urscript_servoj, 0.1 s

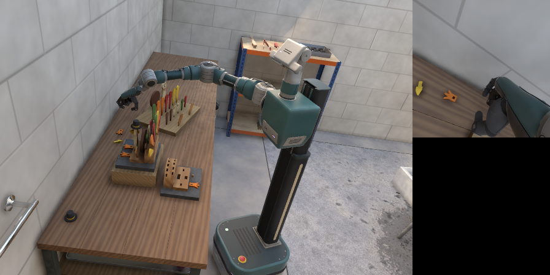R joints 92 60 -97 65 70 -55 44, 671 -484 109, 2 3 -100, 86 -50 0, 22, tips 16 22 107, 17 73 107, 6 44 74, -10 40 66, -22 39 59. Torso joints 646. Base. Camera 907 1035 960, -36 -76 -54, -93 35 13
servoj([1.6037, 1.0474, -1.6956, 1.1270, 1.2219, -0.9584, 0.7610])
rq_move(198)
set_thumb([0.016, 0.022, 0.107])
set_index([0.017, 0.073, 0.107])
set_middle([0.006, 0.044, 0.074])
set_ring([-0.010, 0.040, 0.066])
set_little([-0.022, 0.039, 0.059])
set_torso([0.646])
set_base([0.000, 0.000, 0.0000])

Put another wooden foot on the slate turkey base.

servoj([1.5159, 0.9369, -1.6925, 1.0027, 1.2268, -0.8759, 0.7218])
set_index([0.017, 0.072, 0.107])
set_little([-0.021, 0.039, 0.059])
set_base([0.000, 0.000, -0.0001])
